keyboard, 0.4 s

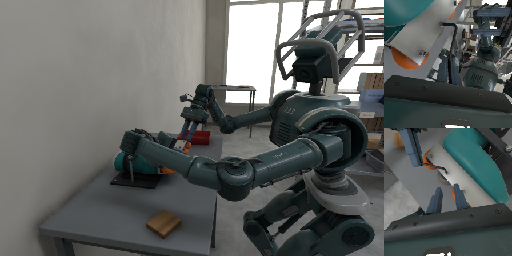R -27 292 802, -38 82 -42, -75 -1 66, 26. L -40 319 685, 64 47 61, 46 -87 18, 4. Base. Camera 438, 0 30 95, 100 1 0

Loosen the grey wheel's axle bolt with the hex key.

L> d13 f1 w7 q11 x4
